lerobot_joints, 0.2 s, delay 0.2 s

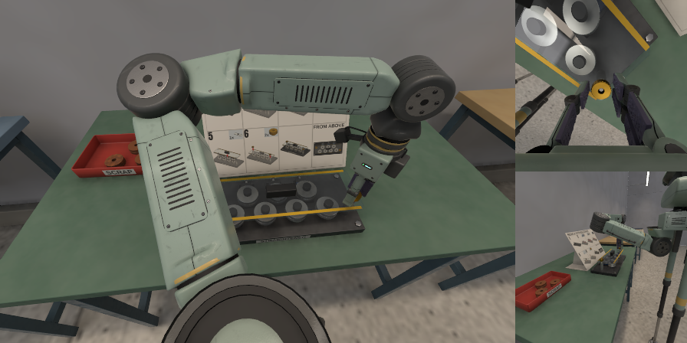R joints -23 111 73 123 63 91 -144, 487 -261 104, 0 0 -100, 64 -77 0, 37. Torso joints 619. Base. Head -7 49. Camera 234 -9 496, 66 -8 -75, -12 -99 0
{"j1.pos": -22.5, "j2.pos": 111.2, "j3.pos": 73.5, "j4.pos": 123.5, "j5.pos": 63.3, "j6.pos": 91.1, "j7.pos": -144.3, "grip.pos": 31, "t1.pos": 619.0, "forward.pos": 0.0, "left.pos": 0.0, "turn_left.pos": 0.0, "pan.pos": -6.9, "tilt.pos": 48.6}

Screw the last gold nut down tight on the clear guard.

{"j1.pos": -21.5, "j2.pos": 108.3, "j3.pos": 72.0, "j4.pos": 123.3, "j5.pos": 64.8, "j6.pos": 94.0, "j7.pos": -128.9, "grip.pos": 15, "t1.pos": 618.3, "forward.pos": 0.0, "left.pos": 0.1, "turn_left.pos": 0.0, "pan.pos": -6.9, "tilt.pos": 48.6}
